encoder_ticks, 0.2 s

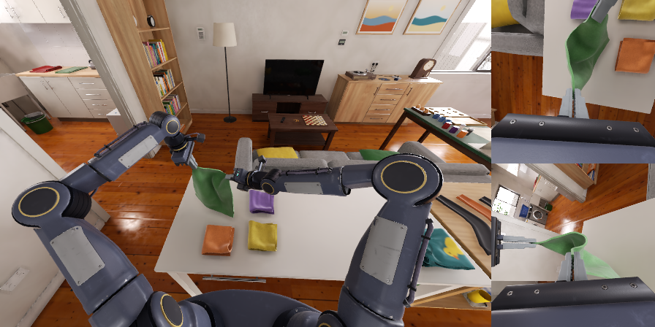R joints 2 42 32 105 -45 -6 54, 534 101 1088, 47 76 -45, 27 -61 -75, 3. L joints 42 47 81 78 -63 87 -58, 555 249 1132, 21 -15 -97, -98 -3 -21, 3. Torso joints 573. Base. Camera 58 6 1594, 75 4 -66, 5 -100 0
2067,2530,2408,3246,1541,1985,2657,3,2528,2584,2968,2935,1336,3042,1383,3,573,0,0,2048

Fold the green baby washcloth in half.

2118,2552,2487,3216,1468,2068,2607,2,2529,2590,2968,2927,1328,3047,1375,0,574,0,0,2048
